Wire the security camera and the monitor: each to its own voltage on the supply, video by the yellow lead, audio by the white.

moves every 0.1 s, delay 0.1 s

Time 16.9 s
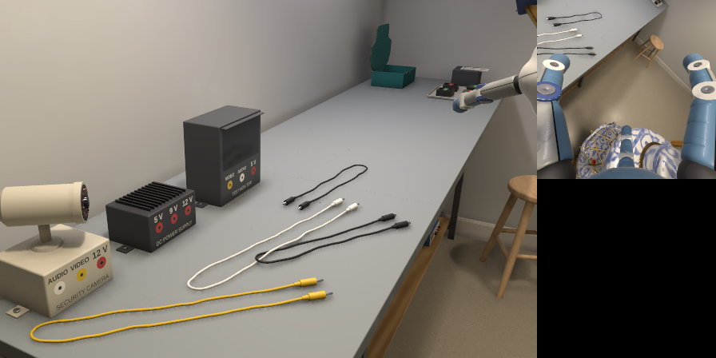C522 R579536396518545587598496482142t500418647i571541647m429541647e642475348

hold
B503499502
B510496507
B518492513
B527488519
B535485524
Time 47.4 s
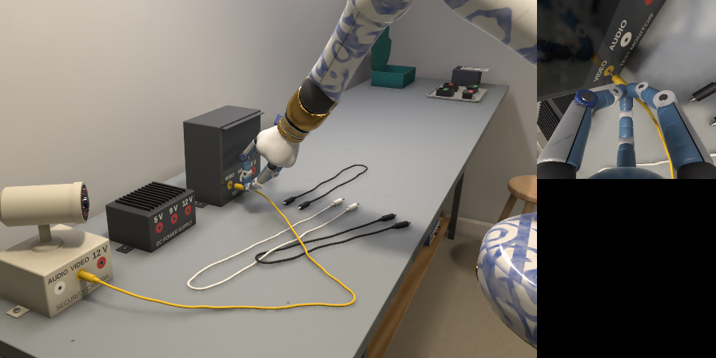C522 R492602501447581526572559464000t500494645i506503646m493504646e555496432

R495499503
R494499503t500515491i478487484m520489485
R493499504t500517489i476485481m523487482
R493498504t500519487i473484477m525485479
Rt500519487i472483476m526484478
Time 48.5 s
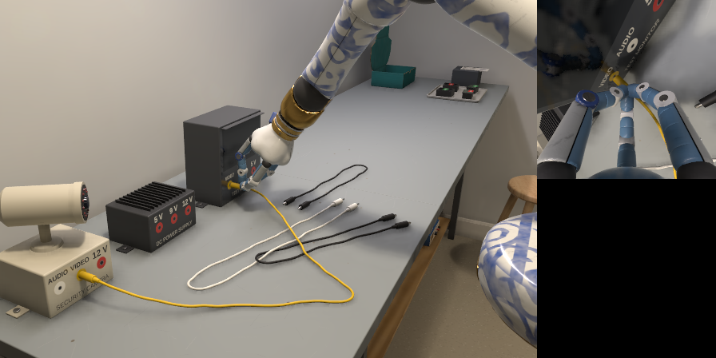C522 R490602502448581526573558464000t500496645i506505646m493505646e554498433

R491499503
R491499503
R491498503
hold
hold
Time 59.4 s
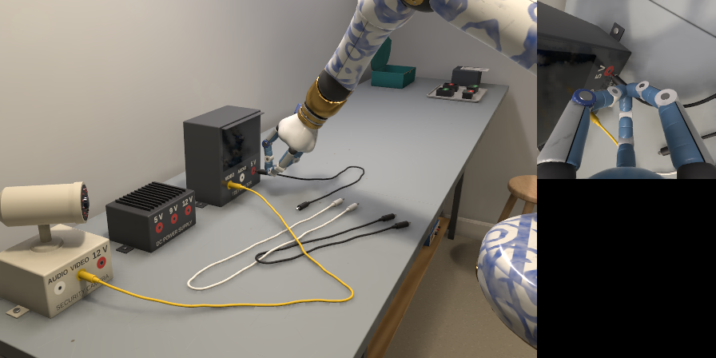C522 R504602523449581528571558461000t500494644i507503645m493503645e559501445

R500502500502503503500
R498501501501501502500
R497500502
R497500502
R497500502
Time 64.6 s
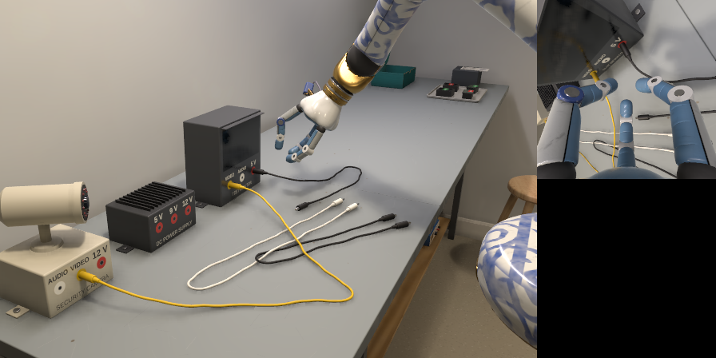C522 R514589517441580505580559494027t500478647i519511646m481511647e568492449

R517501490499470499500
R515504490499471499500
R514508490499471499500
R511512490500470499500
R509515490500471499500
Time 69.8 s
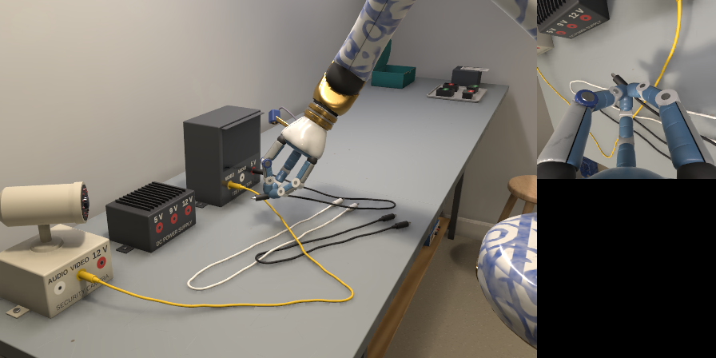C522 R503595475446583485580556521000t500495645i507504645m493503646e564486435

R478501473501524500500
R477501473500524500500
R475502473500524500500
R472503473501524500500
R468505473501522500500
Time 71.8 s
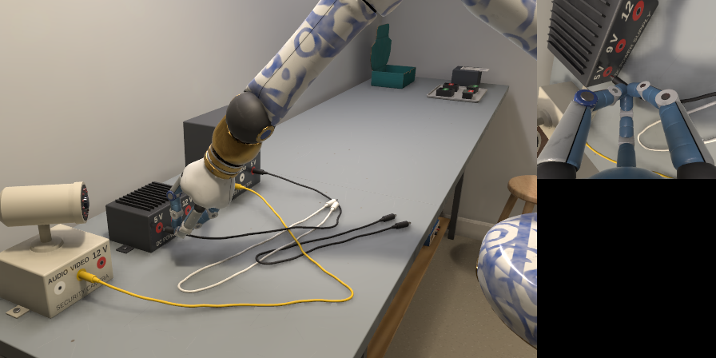C522 R465602450451583527573556461000t500493646i508504646m493504646e555493426

R499501500501500502500t500511494i485492490m515492490
R499501500502500503500t500512493i483491488m517491488
R500504499502500503500t500514491i481490486m519489486e491502465
R501505500502499504500
R498498500502499504500t500515491i480489485m520488485
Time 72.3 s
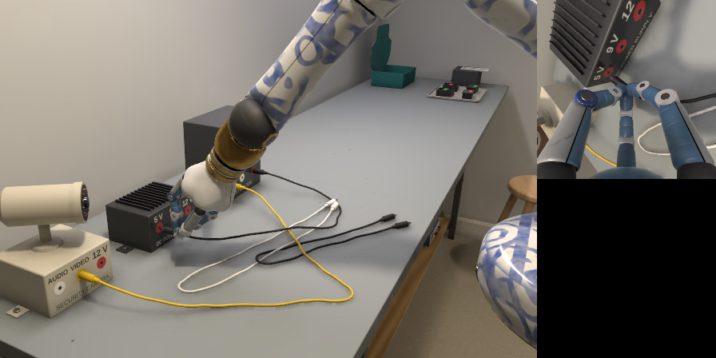C522 R465602450448581528571559462000t500494645i507503646m494503646e552494417

R496495501
R495498503t500514492i481490486m519489486
R495499503
R495498502t500514492i479489485m520488485
R494499503t500515490i477487482m523486482
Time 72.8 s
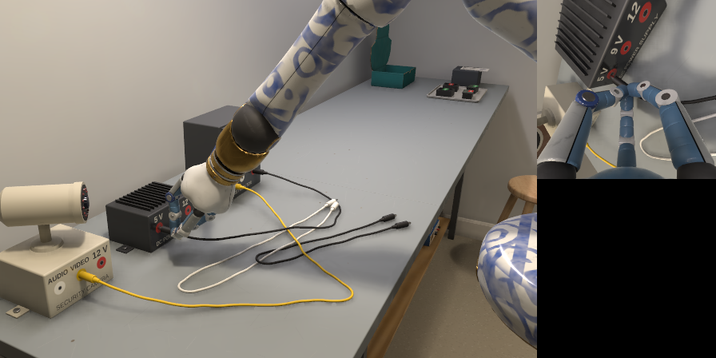C522 R464602450445579529569562463000t500496644i508504646m494504646e551495411

R493499504t500516489i474485479m525484479e500502510
R492499505t500517488i473483477m526483477e500503511
R492499506e499503509
Re499502505
Rt500515489
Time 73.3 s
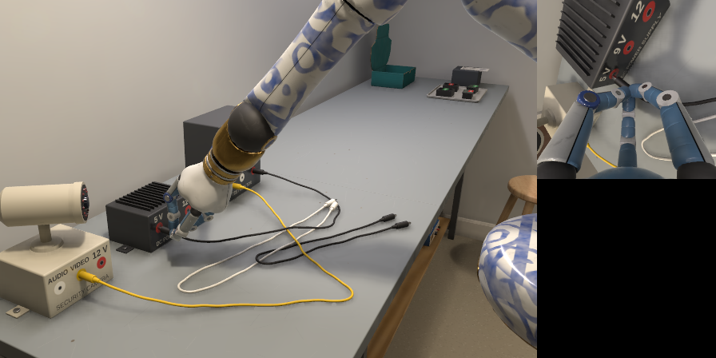C522 R463602450446579528570561463000t500499643i507507646m494508646e551495416

hold
hold
hold
R499501501500500500500
hold
Rt500515489i474483478
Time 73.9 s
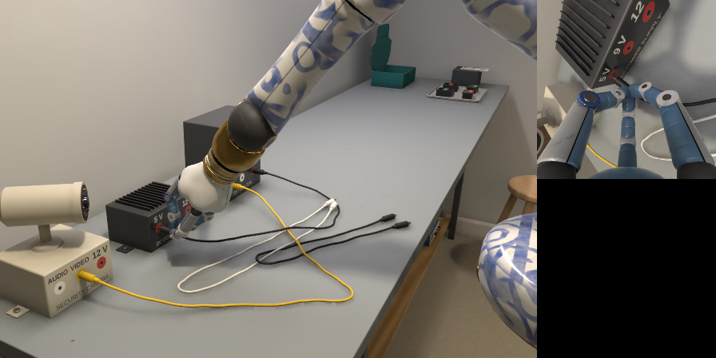C522 R463602450446579528570561463000t500499643i507507646m494507646e552494417

hold
hold
R504496497i475484479m525483479
R510493494t500505495i485490488m515489488
R517491490t500490500i502500497m498500497
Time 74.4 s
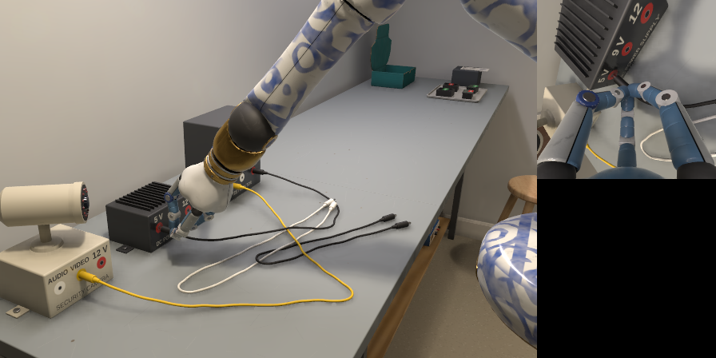C522 R463602450446579528570561463000t500497644i507505646m494505646e552494415

R520491490t500482503i511506501m488506501
R516491491i511507501m487508501
R512494494t500489503i511507503m488507503
Ri505503501m494503501
R502500499m498501501
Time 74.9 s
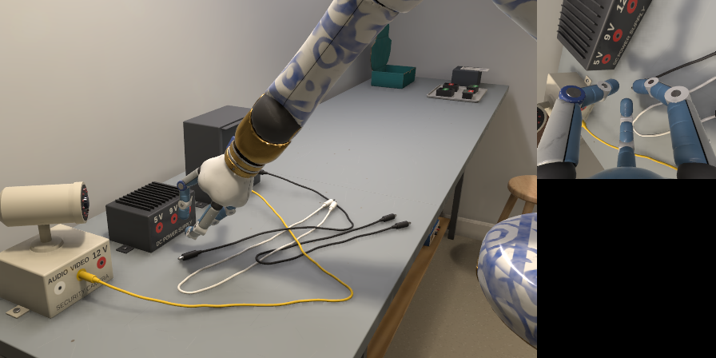C522 R472597445445579528570561463024t500480647i517510646m483510646e554489399

hold
hold
hold
hold
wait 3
R503494499500497500500
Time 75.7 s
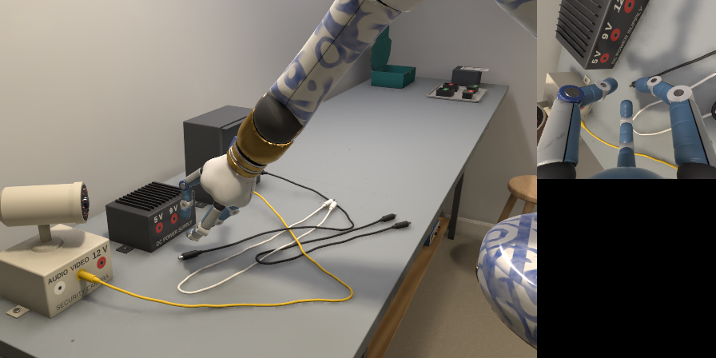C522 R472598445446579528570561463028t500478647i519511647m481511647e554489398

R506488499500492500500
R507487501499485499500
R507490503499479498500
R507496508499475498500
R506502510499473499500
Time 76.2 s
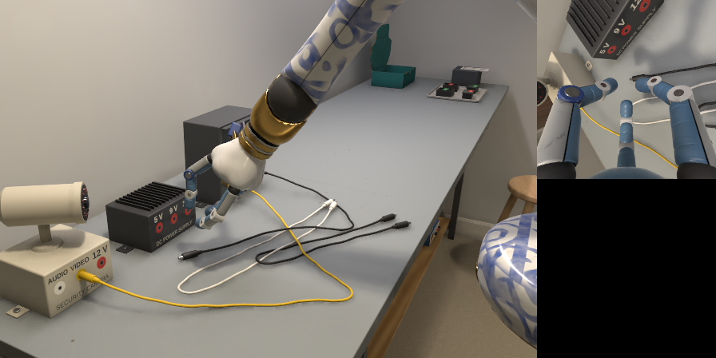C522 R475592445442580513578560483028t500478647i519511647m481511647e558484403

R504507511500472499500
R502510510500471498500
R500512508500471498500
R499513507499473498500
R498513505499476499500
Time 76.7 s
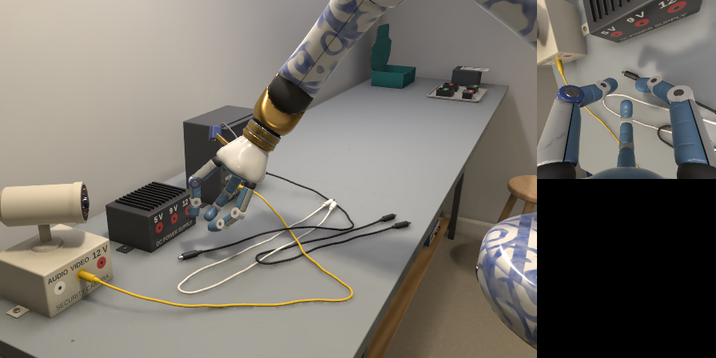C522 R477597449446582483578557526028t500478647i519511647m481511647e555490416

R497513503500480499500
R497513501500487500500
R497513500500494500500
R498508500500498500500
hold
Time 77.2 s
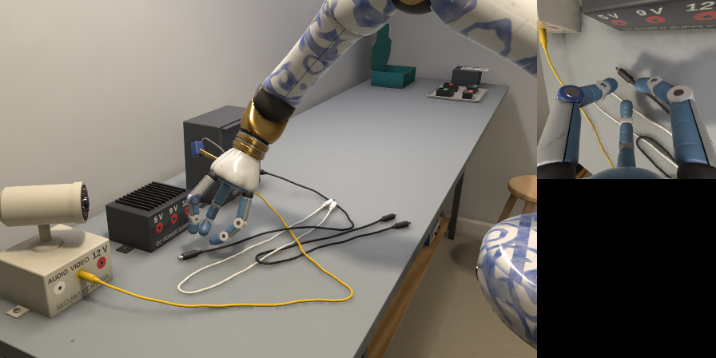C522 R475604450454583469569556546028t500478647i519511647m481511647e549501424

hold
R500500500
R500502499t500504500i497499500m503498500
R498508498t500506500i496498500m505497500
R496513497500501500500i496498500
R496513497t500506500i496497500m505497500
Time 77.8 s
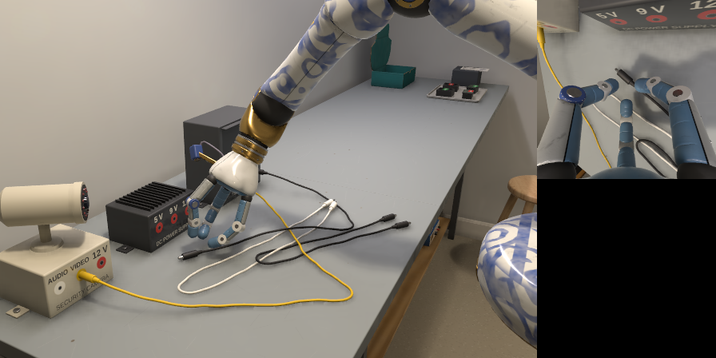C522 R475606450453583469569556546023t500481647i517510647m483510647e549502425

R496510497t500506500i496497500m505497500
R497507498t500506500i496497500m505497500
R498504498t500506500i495498500m505497500
R499502499t500506500i495498500m505497500
Rt500501500i495498500m505497500
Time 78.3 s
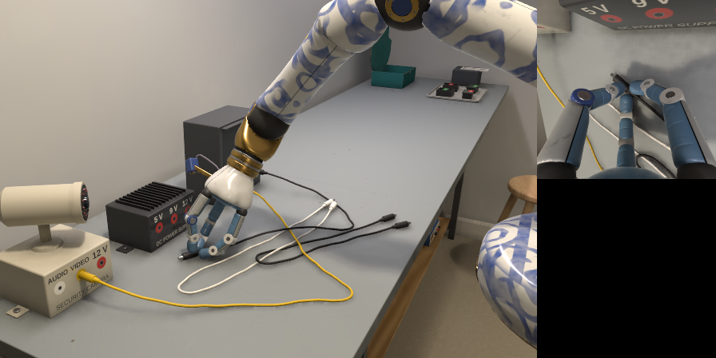C522 R473611448453583469570556545007t500490647i512506647m490506647e547506425

Rt500500499i500500499m506497499
Rt500508496i492495495m508496495
Ri492496495
hold
hold
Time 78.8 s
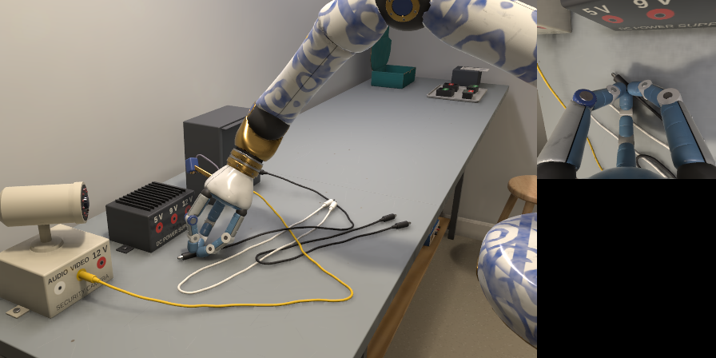C522 R473611448453583469569556545002t500491647i510505646m493503647e547506425

R500502500
R500498500
R500493499
R500486499m506496496
R500483500t500506496i492496496m507495495
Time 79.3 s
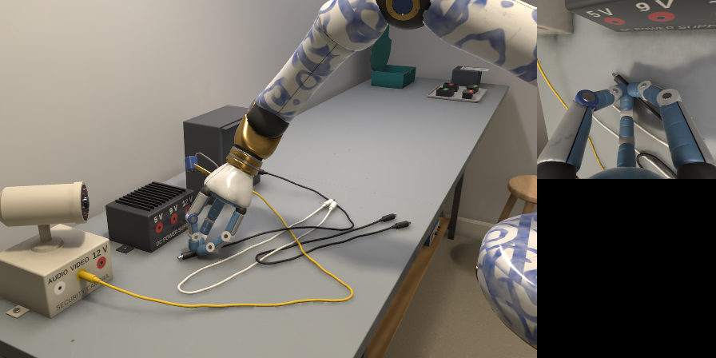C522 R473609448453583469570556545000t500494646i508505646m494504646e547505425

R500485500t500507496i491495495m509494494e502493494
R500489500t500508496i490495495m510494494
R500494500t500509496i489494494
Rt500509495i488494493m512493492
Rt500510494i487493492m513492491
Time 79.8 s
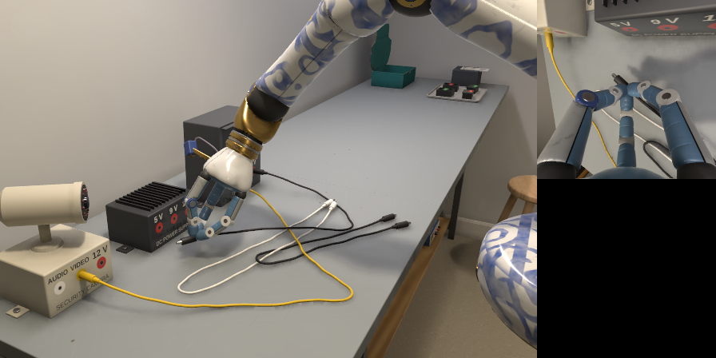C522 R473603448453583470570556545000t500494646i508504646m494504646e549501422

Rt500511494i486492491m514491491
Rt500511494m515491490
R500497500500503500500t500512493i485492490m516490489
R500494499500507500500i484491489m517490488
R500493498500513500500t500513492i483491488m518489487
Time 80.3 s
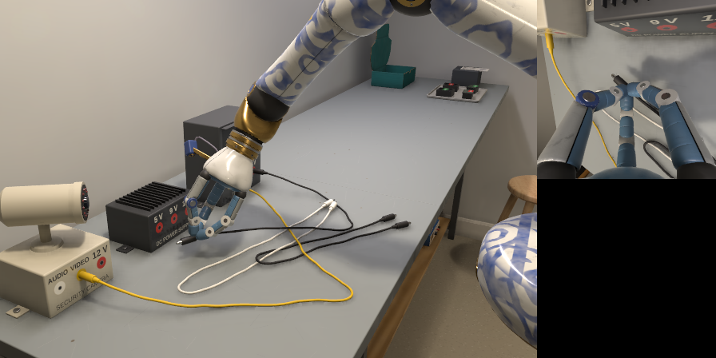C522 R473603448453583470570556544000t500495646i508504646m494504646e549501422

R499494497500518500500t500514491i482490487m519489486
R498496496500522500500t500515491i481490486m520488485
R497497496501524500500t500515490i480490485m521487484
R496498497501524500500t500516490i479489484m522487483
R495500497500524500500i478489483m522486482
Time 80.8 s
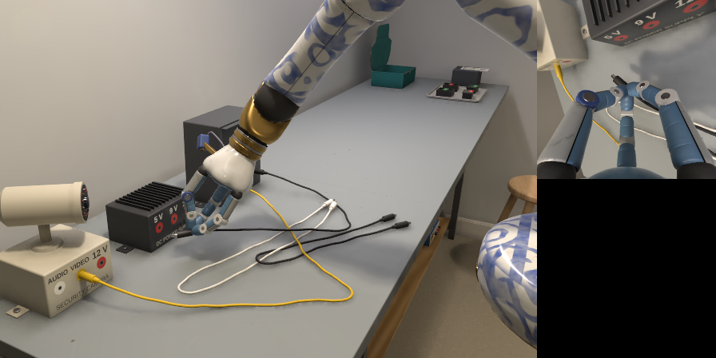C522 R471600447445583488581556517000t500496645i508503646m494505646e551494414

R495501498500524500500t500517489i477488482m523485481
R495502499501523500500t500518488i476488481m524485480
R494501499501522500500t500519487i475487480m525485479
R494501500500521500500i474487479m526484478
R495502500500518500500t500520486i473486478
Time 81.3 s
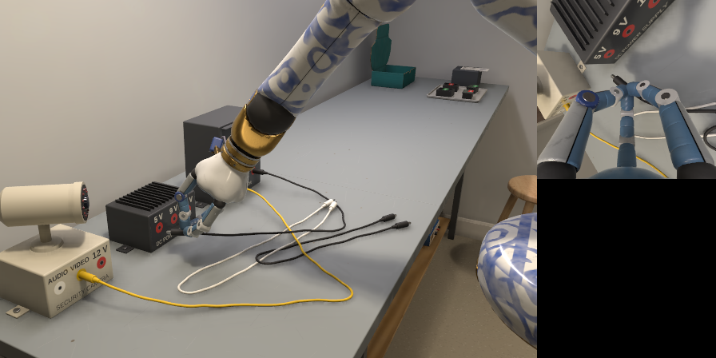C522 R469600447446583514580556479000t500496645i508503646m494505646e551494403

R495502501501515500500
R493501502501510500500
R493501502501505500500
R496501502
hold
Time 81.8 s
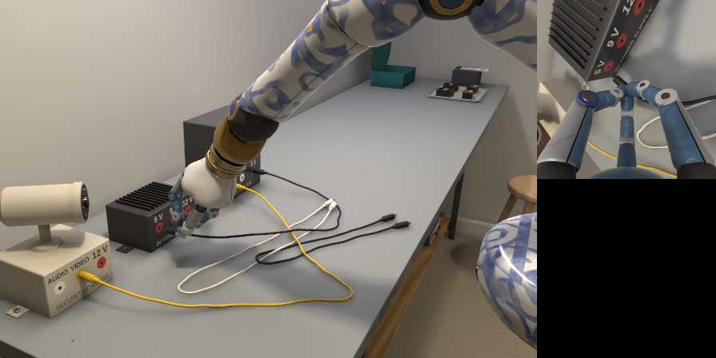C522 R466601448451583526573556461000t500496645i508503646m494505646e548501392

hold
R500501500501502502500
R499502501502505504500
R499502501502506504500
R500502501502505504500
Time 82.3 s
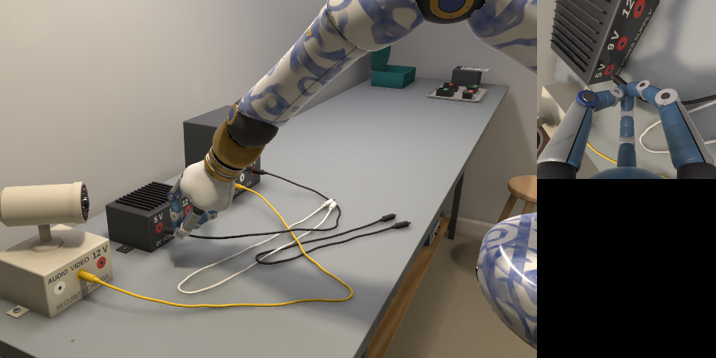C522 R465602449449581530570559459000t500496645i508503646m494505646e548501391

R498501502
R497500503
R496500502
R496499502
R496499502
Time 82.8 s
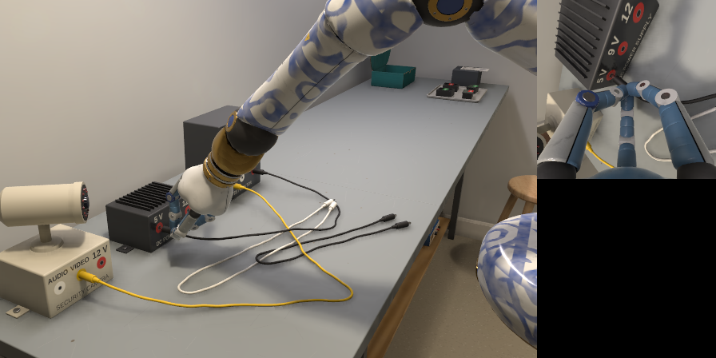C522 R464602450448579533566562457000t500496645i508503646m494505646e547502391

R495499503
R494499503
R494499503t500519487
R495499503
hold
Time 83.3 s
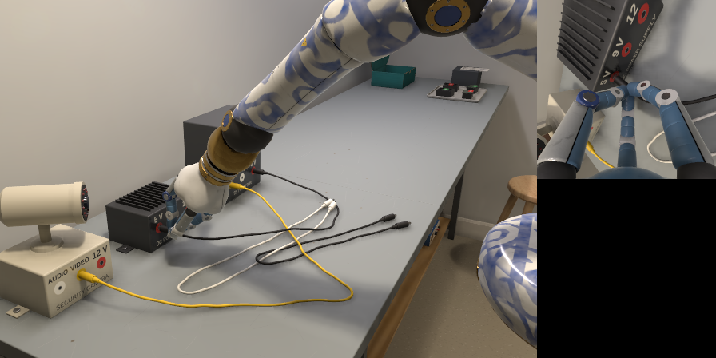C522 R462602450448579533566561457000t500497644i508504646m495506646e546504390

hold
hold
hold
R495499503
R494499504
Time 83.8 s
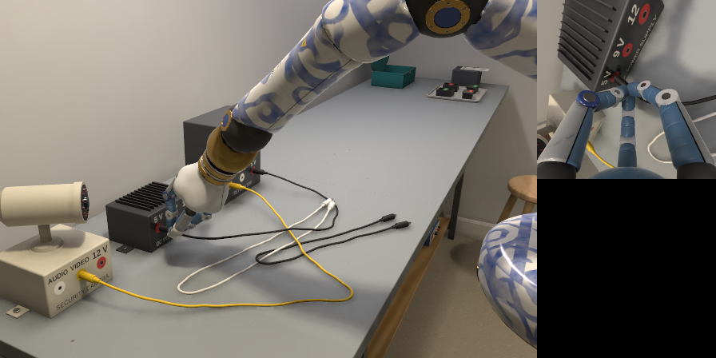C522 R462602450448579533566561457000t500497644i508504646m495506646e546504390

R493499505
R492499506
R493500505
R493499504
R493499504
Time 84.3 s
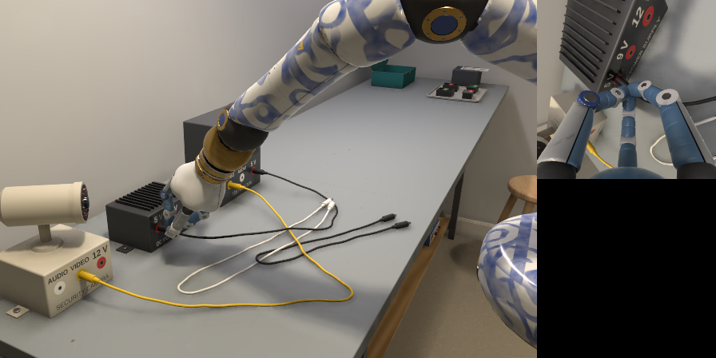C522 R461602451448579533567561457000t500498644i509505646m495507646e546506390

hold
R497500503
R500501501
R501501500
R502501499
